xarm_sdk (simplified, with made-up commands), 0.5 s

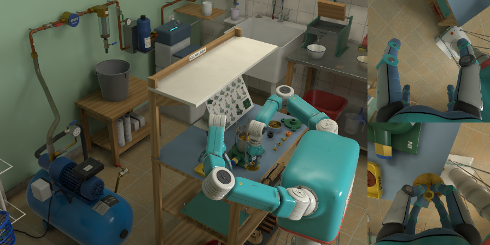R 356 -161 105, 1 -1 -100, -79 61 -1, 15, tips 0 -13 123, 13 0 123, 0 15 123, -15 0 123. L 417 179 312, 0 0 -100, 0 -100 0, 126, tips 0 73 123, 73 0 123, 0 -73 123, -73 0 123. Base. Camera -156 1532 1486, 39 -74 -55, -88 -47 0
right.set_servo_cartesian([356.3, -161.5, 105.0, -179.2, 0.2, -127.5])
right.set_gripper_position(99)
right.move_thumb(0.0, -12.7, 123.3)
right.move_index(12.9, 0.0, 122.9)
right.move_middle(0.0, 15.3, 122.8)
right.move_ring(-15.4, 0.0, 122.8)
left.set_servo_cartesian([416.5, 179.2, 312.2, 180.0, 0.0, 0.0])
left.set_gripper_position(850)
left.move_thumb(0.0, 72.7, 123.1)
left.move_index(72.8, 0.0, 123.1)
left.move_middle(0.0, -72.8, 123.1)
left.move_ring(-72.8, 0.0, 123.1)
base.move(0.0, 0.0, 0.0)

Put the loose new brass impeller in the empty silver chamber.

right.set_servo_cartesian([306.7, -276.4, 105.1, -179.4, -0.2, -138.1])
right.set_gripper_position(1)
right.move_thumb(0.0, 1.9, 115.5)
right.move_index(-6.1, 0.0, 111.7)
right.move_middle(0.0, -3.9, 112.4)
right.move_ring(4.3, 0.0, 111.5)
left.set_servo_cartesian([416.6, 179.1, 312.1, 180.0, 0.0, 0.0])
base.move(-0.2, 0.0, 0.0)
